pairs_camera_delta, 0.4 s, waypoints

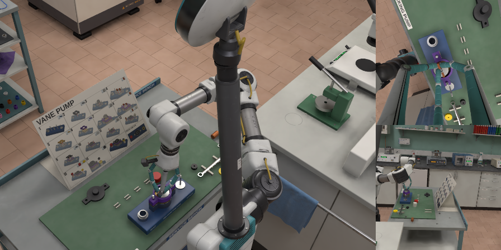R -94 231 1525, -18 75 63, 4 -64 77, 8, tips 0 -10 198, 9 6 199, -9 5 199. Camera 1375, 5 -70 -72

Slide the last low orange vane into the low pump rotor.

position x=+0 y=+4 z=+5 grip=-5 thumb thumb_x=+0 thumb_y=+1 thumb_z=-1 index index_x=-3 index_y=-2 index_z=-1 middle middle_x=+3 middle_y=+0 middle_z=-1
